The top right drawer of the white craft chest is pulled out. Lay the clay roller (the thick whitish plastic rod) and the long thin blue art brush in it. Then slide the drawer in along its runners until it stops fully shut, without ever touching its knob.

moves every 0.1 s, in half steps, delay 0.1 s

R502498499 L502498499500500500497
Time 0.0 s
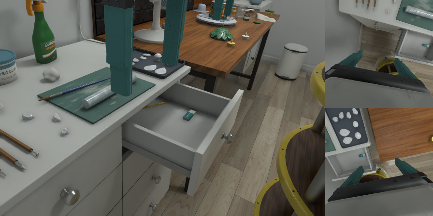C531 R553535464500600500549500587110e615415427 L500533328500600500549500587110e568410313

L498502510500494500500
L493506523500484500489
L484514545500472500500
L475520565500458500479
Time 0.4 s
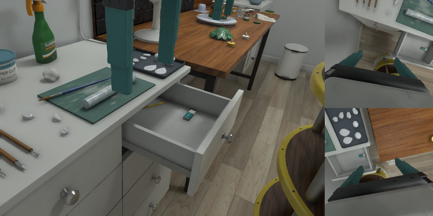C531 R553535464500600500549500587110e615415427 L498534332500600500541500591109e566411314

L469526581500448500500
L465528589501442502491
L464530592501440502500
L465530594501438502491
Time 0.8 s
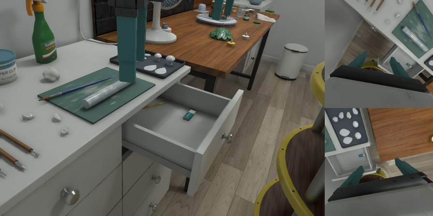C531 R553535464500600500549500587110e615415427 L491540350500600500501500600080e558416326

L463530595500438500500
L463528595500438500490
L465530594499438503500
L465530594499440503491
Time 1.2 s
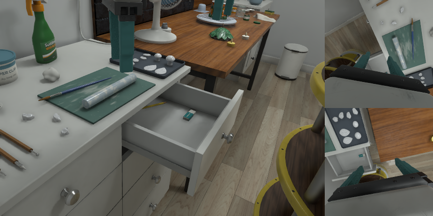C531 R553535464500600500549500587110e615415427 L483547371501600500455501589061e551426342

L464532592501440502500
L463534590501440502496
L470546578501448502500
L480560556501462502500
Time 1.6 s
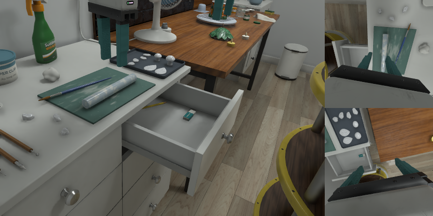C531 R553535464500600500549500587110e615415427 L475555392501600499421501561048e546441360

L488560530501478502500
L494546511
L498526501503498501500
hold
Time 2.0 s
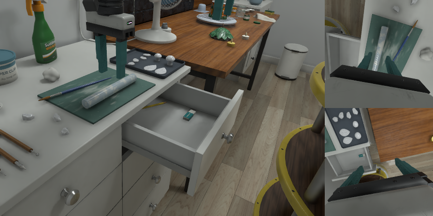C531 R553535464500600500549500587110e615415427 L473566398500600499413501549048e543453367

hold
L502498499
hold
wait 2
L503496496
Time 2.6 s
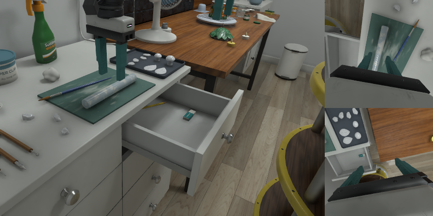C531 R553535464500600500549500587110e615415427 L473567398500600500413500549048e542454367

hold
hold
hold
L504514498
L504530500
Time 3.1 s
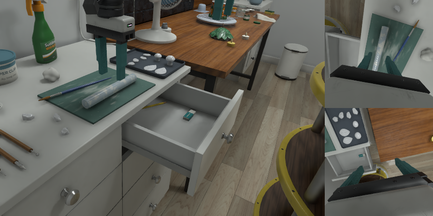C531 R553535464500600500549500587110e615415427 L473567398500600500413500549048e542453367

L503540501
L503540501
L502534499
L502524499
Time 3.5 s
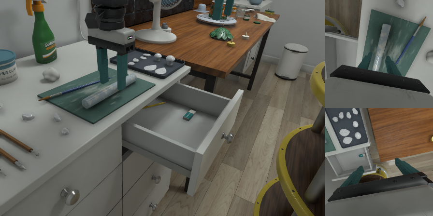C531 R553535464500600500549500587110e615415427 L473575399501600500413501549048e541458368

L504512498
hold
hold
L502498499500500500460
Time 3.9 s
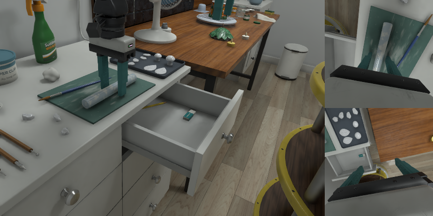C531 R553535464500600500549500587110e615415427 L474578399500600500413500549048e540460368

L502500499500500500460
L499500498501500502460
hold
L502498499500500500460
L504498498500500500476
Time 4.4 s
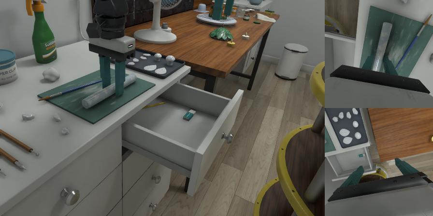C531 R553535464500600500549500587110e615415427 L473579399500600500413500549024e540460368

hold
hold
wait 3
L502484499
L506466499
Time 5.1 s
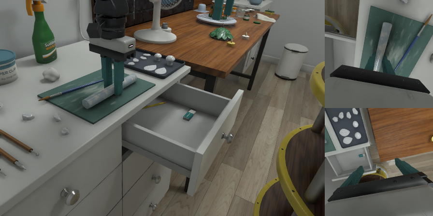C531 R553535464500600500549500587110e615415427 L474579399500600500413500549024e540460368

L519448498
L536438496
L564450499
L587474497
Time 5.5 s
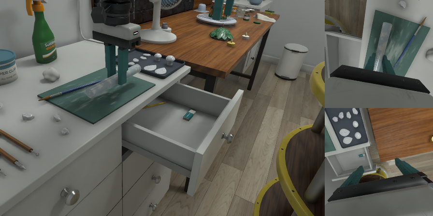C531 R553535464500600500549500587110e615415427 L477569398499600501413499549024e545450367

L598490498
L602496496
L605498497
L602498496499500498500
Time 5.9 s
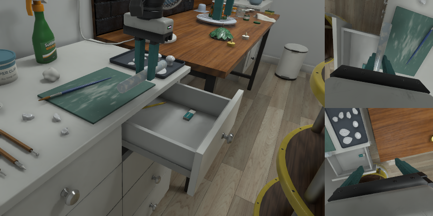C531 R553535464500600500549500587110e615415427 L498566398499600501413499549024e556436368

L602500496
L600504497
L593522496
L580544496
